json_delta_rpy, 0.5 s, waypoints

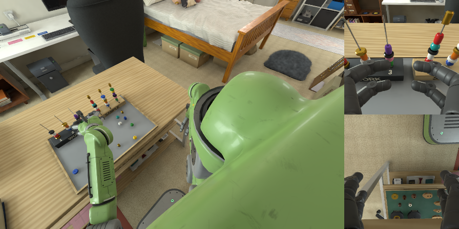R 286 -449 -5, 0 0 -100, 1 100 0, 126, tips 18 -74 147, 18 74 147, -18 74 147, -18 -74 147. L 657 -56 96, 89 -4 -45, -5 -100 -1, 33, tips 18 25 130, 18 -24 131, -18 -24 130, -18 24 130. Base. Camera 82 -56 668, 40 -44 -81, -74 -68 0

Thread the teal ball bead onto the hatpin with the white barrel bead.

{"right": {"position": {"x": 0.2, "y": 0.0, "z": -0.1}}, "left": {"position": {"x": -14.9, "y": -122.0, "z": -33.7}, "rotation": {"roll": 0.2, "pitch": 3.5, "yaw": -2.3}, "thumb": {"thumb_x": 0.0, "thumb_y": -0.1, "thumb_z": 0.0}, "index": {"index_x": 0.0, "index_y": 0.7, "index_z": 0.3}, "middle": {"middle_x": 0.0, "middle_y": 0.7, "middle_z": 0.4}, "ring": {"ring_x": 0.0, "ring_y": 0.1, "ring_z": -0.1}}, "base": {"forward": -0.1, "left": 0.1, "turn_left": 0.0}}
